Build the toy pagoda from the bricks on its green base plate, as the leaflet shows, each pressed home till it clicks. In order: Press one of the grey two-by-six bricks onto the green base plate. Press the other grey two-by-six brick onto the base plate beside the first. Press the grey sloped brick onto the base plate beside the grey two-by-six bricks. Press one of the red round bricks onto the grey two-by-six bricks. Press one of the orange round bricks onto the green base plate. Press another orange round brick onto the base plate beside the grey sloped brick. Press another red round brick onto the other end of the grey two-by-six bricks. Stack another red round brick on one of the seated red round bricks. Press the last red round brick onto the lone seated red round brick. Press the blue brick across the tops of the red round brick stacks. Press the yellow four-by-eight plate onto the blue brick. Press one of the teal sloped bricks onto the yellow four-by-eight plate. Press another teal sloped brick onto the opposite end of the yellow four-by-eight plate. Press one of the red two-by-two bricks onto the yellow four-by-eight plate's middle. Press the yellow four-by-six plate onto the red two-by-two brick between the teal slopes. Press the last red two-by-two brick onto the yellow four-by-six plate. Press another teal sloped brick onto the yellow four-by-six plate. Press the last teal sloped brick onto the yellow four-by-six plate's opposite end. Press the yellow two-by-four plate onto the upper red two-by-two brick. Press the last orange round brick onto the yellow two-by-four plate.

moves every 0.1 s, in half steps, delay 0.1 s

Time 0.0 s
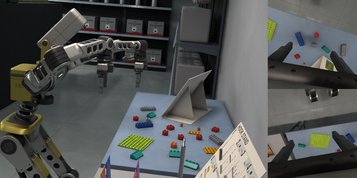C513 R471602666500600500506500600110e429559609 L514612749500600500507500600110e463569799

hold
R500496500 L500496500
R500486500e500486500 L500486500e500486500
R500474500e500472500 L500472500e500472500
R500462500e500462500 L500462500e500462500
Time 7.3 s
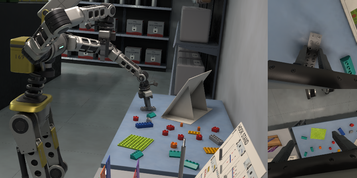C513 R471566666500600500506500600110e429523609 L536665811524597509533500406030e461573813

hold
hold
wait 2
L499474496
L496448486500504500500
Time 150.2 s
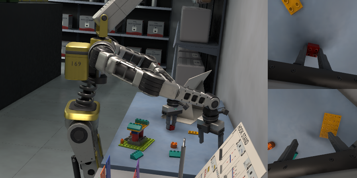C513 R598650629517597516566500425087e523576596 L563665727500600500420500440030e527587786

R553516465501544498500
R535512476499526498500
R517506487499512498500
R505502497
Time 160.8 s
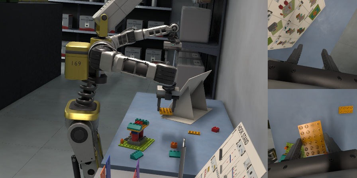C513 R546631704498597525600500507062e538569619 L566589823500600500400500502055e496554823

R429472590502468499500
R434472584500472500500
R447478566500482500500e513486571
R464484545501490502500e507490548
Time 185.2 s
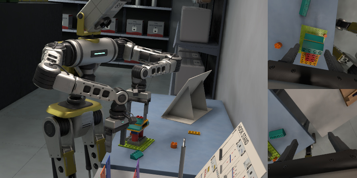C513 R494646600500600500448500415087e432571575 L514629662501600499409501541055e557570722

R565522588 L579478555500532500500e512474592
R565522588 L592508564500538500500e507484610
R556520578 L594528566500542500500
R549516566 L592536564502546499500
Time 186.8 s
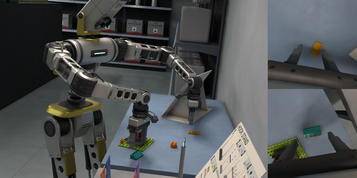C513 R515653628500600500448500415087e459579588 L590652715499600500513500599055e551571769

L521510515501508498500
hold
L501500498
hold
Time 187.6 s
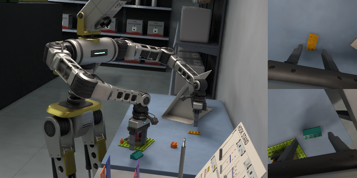C513 R515657628500600500448500415087e459581588 L594654717501600500518500598055e551571769

R500544500
R501534502
R500524500
R500512500
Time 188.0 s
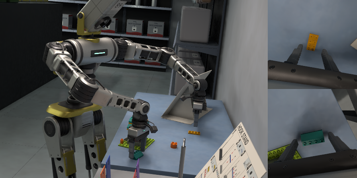C513 R515665628500600500448500415087e459585590 L594654717501600500518500598055e551571769

R500504500
hold
R500500500500500500460
R500498500500500500460
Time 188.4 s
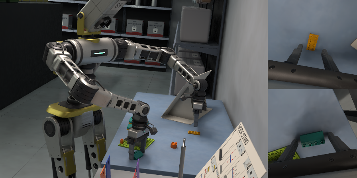C513 R515666628500600500448500415067e459585590 L594654717501600500518500598055e551571769

R500498500500500500460
R500500500500500500490
R500500500500500500490
R500500500500500500490
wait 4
R500474500
R500446500500496500500
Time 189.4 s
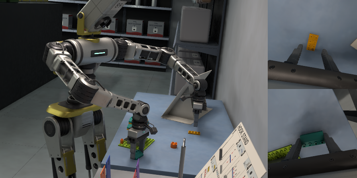C513 R515665628500600500448500415062e459584590 L594654717501600500518500598055e551571769

R501422502500480500500
R502408506500464500500
R501406512500452500500e508444492
R501414520500444500500e512446497
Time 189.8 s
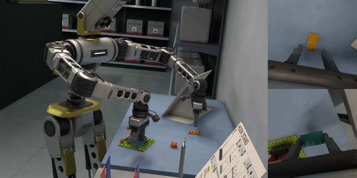C513 R515647629500600500465500406062e459574587 L594654717501600500518500598055e551572769

R503424532501442502500
R503434543501440502500
R504446553500438500500
R506456559500438500500
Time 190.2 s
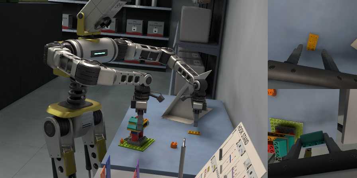C513 R516631637500600500510500400062e464566589 L594654717501600500518500598055e551572769

R505466565500440500500
R504474569500440500500
R505482573500438500500
R506488575500440500500
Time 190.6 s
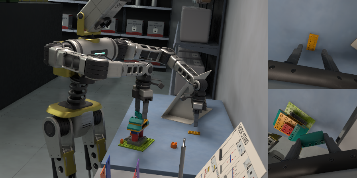C513 R517624650500600500549500413062e470563595 L594654717501600500518500598055e551572769

R507494579502442499500
R507500581502446499500
R506514575500454500500
R505528563500462500500
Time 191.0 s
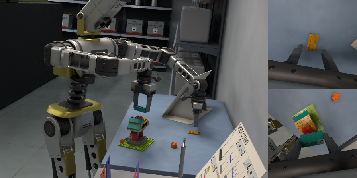C513 R518623669500600500584500446062e482563609 L594654717501600500518500598055e551572769

R503540541502476499500
R501544518502488499500
R501538504
R501528502500498500500
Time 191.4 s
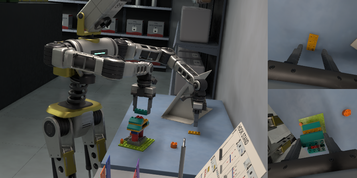C513 R519632676499600500592501460062e484568614 L594654717501600500518500598055e551572769

R500514500
R500504500
hold
hold
hold
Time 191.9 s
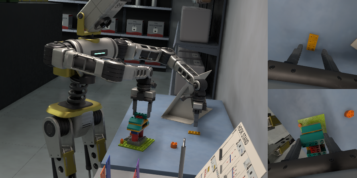C513 R519634677500600500592500461062e484569614 L594654717501600500518500598055e551572769

R499502498
R499506496499500498500
R499508496
R499508498
R500514500
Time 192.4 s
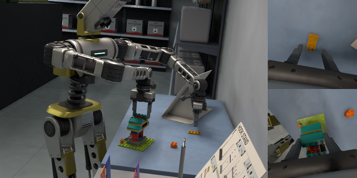C513 R519636676501600500592500461062e484570613 L594654717501600500518500598055e551572769

R500518500
R498524499
R498530499501500502500
R498532499
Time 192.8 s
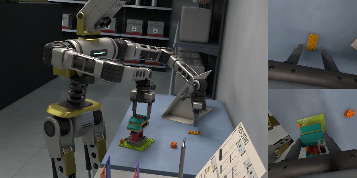C513 R519637676501600500592500461062e484570614 L594654717501600500518500598055e551572769

R496534499
hold
hold
R498518499
R500504500500500500512
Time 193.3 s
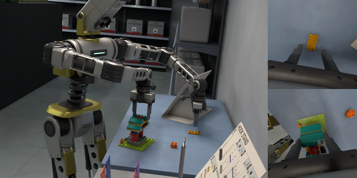C513 R519637676501600500592499461062e484570614 L594654717501600500518500598055e551572769

R500500500
hold
hold
hold
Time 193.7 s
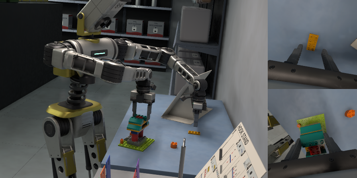C513 R519637676501600500592499461062e484570614 L594654717501600500518500598055e551572769

hold
hold
hold
R498474499 L498520499
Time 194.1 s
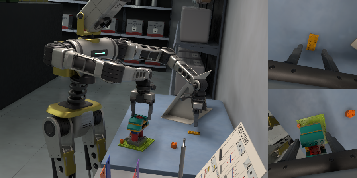C513 R519637676501600500592499461074e484570614 L594654717501600500518500598055e551572769

R493450489500500500536 L498542499501500502500
R478444456500504500500 L498548499
R459450424500510500500 L498544501
R447464404500514500500 L498534501
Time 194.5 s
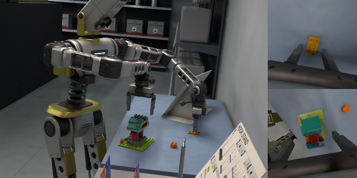C513 R514626667501600500590499457110e478564604 L594663717500600500518500598055e552575766

R441478396501516502500 L500524500498500501460
R440486394501520502500 L500512500498500501460
R440488392501522502500 L502502499499500498460
R440490392499520502500 L500500500501500498490
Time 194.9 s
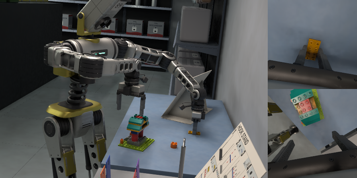C513 R501621644501600501583500445110e458561585 L594667717500600500518501598031e552577765

R440488392499520502500e385484442 L500500500500500500490
R440488394498520501500 L500500500500500500490
R440488394500520500500 L500500500500500500500
R443490395501518502500
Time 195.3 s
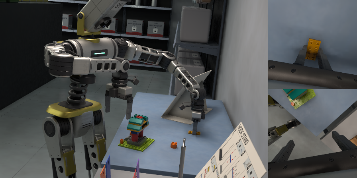C513 R488619620501600500574500433110e432559575 L594667717500600500518500598031e552577765

R447490404499514502500
R460492428498508501500
R472494452500504500500
R487498475
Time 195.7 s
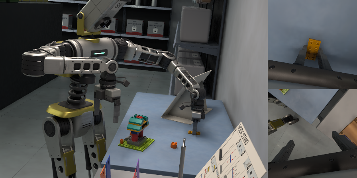C513 R479617604500600501569500428110e413560573 L594667717500600500518500598031e552577765

hold
hold
hold
L498472501
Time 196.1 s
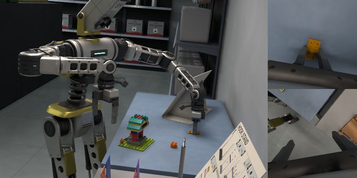C513 R478617603500600500569500428110e412560574 L594667717500600500518500598031e552577765

R500500500 L493444496500498500500
L470426479500486500500
L443422464500474500500
L425430452500466500500
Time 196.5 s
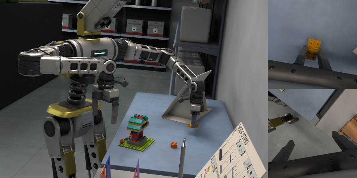C513 R478617603500600500569500428110e412560573 L589654714500600500511500599031e551573769

L416446448501458502500e501478504
L411458445501454502500
L411464445501452502500
L413466445501448502500
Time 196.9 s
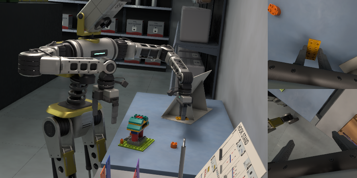C513 R478617603500600500569500428110e412560573 L571642703500600500480500598031e551568770

L414466444500446500500
L414468444500448500500
L413468447500448500500
L413466447498448501500
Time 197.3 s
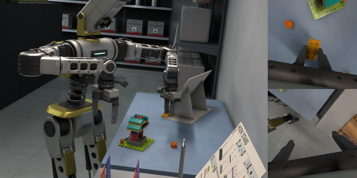C513 R478617603500600500569500428110e412560573 L549634689501600500440500580031e555568760

L413466445499450502500
L412466443501452502500e518496421
L410468444500454500500e515488411
Re502494499 L415474446500462500500e508496407
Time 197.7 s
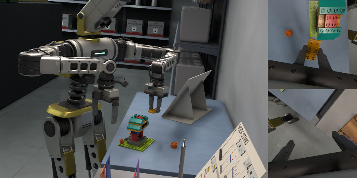C513 R478617603500600500569500428110e412560574 L532627679500600500418500557031e558568748

L425484454501472502500e499504413
L443506466500480500500e497512435
L463528477498488501500e495516458
L482532486e494518477
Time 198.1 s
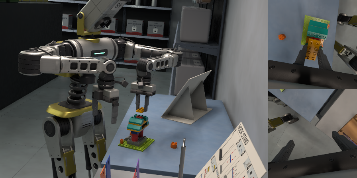C513 R478617603500600500569500428110e412559574 L517627669500600500408500540031e558569728

L495526495
L498516501500500500500
L501506502
hold
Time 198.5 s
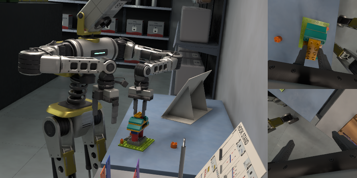C513 R478617603500600500569500428110e412559574 L516631669500600500408500539031e558571727

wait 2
L499502498
L499504496500502500500
L499506498
L500508500
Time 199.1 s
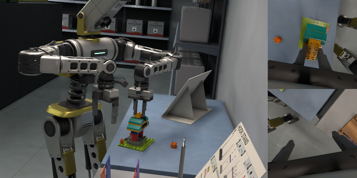C513 R478617603500600500569500428110e412559574 L516632668500600500408500540031e558572727

L498514501
L499520502
L499526502
L499530504503500503500
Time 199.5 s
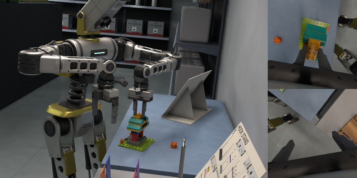C513 R478617603500600500569500428110e412559574 L516633668501600499408501540031e557573727

L499530504
L499534504
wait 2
L501518502502500501500
L502504499500500500512
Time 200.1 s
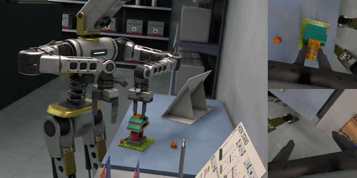C513 R478617603500600500569500428110e412559574 L516633668500600499408501540031e557573727

L502500499
hold
hold
hold
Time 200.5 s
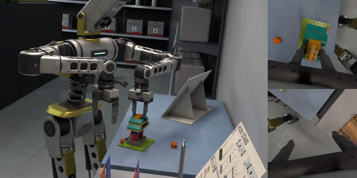C513 R478617603500600500569500428110e412559574 L516633668500600499408501540043e557573727

hold
L500476500
L506454498500500500513
L528454497
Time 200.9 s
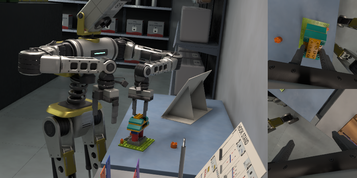C513 R478617603500600500569500428110e412559574 L516628668500600499408501540048e558570728

L557468495500498500500
L585494492500496500500
L605520488500494500500
L609540489502494499500
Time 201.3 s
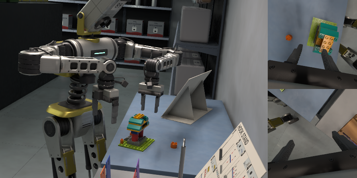C513 R478617603500600500569500428110e412559574 L533626666500600499407500537056e559568734

L607550490502494499500
L599560492500494500500
L591570492500494500500
L567576494499496498500
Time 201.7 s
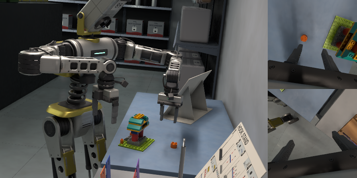C513 R478617603500600500569500428110e412559574 L555639664499600500406499533056e558573736

L540576495499496498500e495526489
L518562497e496518486
L503542497e496516493
L500520500
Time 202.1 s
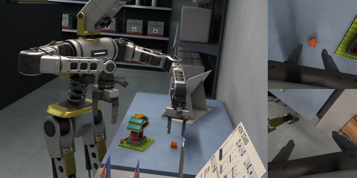C513 R478617603500600500569500428110e412559574 L561651664500600500405500531056e557577733

L498506501
hold
hold
L498520501
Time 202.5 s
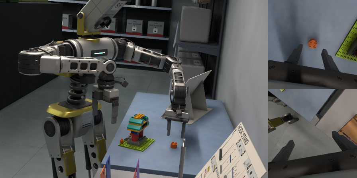C513 R478617603500600500569500428110e412559574 L561653664500600500405500531056e557578733

L498540501
L498548499
L498544499
L498534501
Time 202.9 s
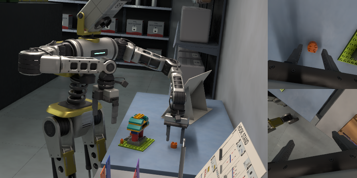C513 R478617603500600500569500428110e412559574 L560661664500600500405500531056e556582732

L500522500
L500512500
L500504500
hold
